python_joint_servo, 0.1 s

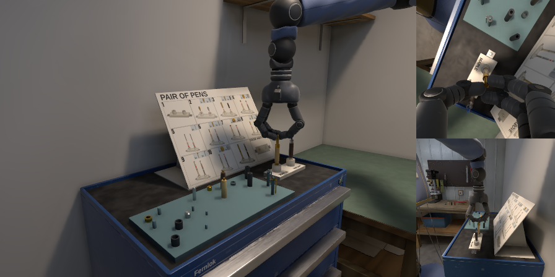R joints 111 57 -116 120 -77 5 137, 642 -352 118, 0 0 -100, 96 26 0, 0, tips 0 -11 158, 15 12 161, -15 3 157. Torso joints 819. Base. Camera 304 400 312, 62 -75 -23, -77 -63 -2
arm.servo_j([1.934, 0.986, -2.022, 2.100, -1.351, 0.091, 2.383])
arm.gripper.move(0.000)
arm.move_thumb(0.000, -0.011, 0.158)
arm.move_index(0.015, 0.012, 0.161)
arm.move_middle(-0.015, 0.003, 0.157)
torso.move(0.819)
base.move(0.000, 0.000, 0.000)

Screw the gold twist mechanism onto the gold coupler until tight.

arm.servo_j([1.969, 0.980, -2.069, 2.107, -1.324, 0.099, 2.738])
arm.move_thumb(0.000, -0.004, 0.153)
arm.move_index(0.015, 0.001, 0.155)
arm.move_middle(-0.015, 0.002, 0.156)
